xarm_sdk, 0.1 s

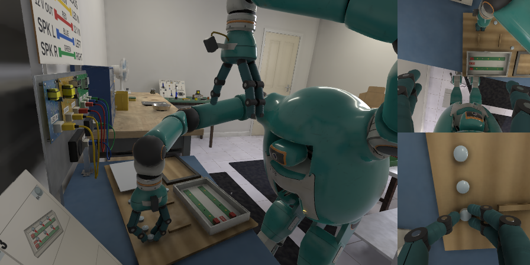R 604 -27 30, -1 0 -100, -100 -3 1, 11, tips 0 -14 145, 12 14 146, -12 14 146. L 438 44 381, 0 0 -100, 0 -100 0, 126, tips 0 75 145, 12 -74 147, -12 -74 147. Base. Camera 732 414 445, -48 -83 -28, -87 48 7
right.set_servo_cartesian([604.1, -26.8, 30.1, 179.7, -0.3, -88.5])
right.set_gripper_position(76)
right.move_thumb(0.0, -14.4, 145.3)
right.move_index(11.5, 13.8, 146.5)
right.move_middle(-11.5, 14.3, 146.4)
left.set_servo_cartesian([437.5, 44.5, 381.1, -180.0, 0.0, 0.0])
left.set_gripper_position(850)
left.move_thumb(0.0, 75.1, 145.4)
left.move_index(11.5, -74.0, 146.6)
left.move_middle(-11.5, -74.0, 146.6)
base.move(0.0, 0.0, 0.0)

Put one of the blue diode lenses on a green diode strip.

right.set_servo_cartesian([597.9, -27.2, 50.4, 179.7, -0.2, -88.5])
right.set_gripper_position(61)
right.move_thumb(0.0, -13.7, 144.7)
right.move_index(11.5, 12.6, 146.0)
right.move_middle(-11.5, 13.3, 146.4)
left.set_servo_cartesian([437.4, 44.5, 381.2, -180.0, 0.0, 0.0])
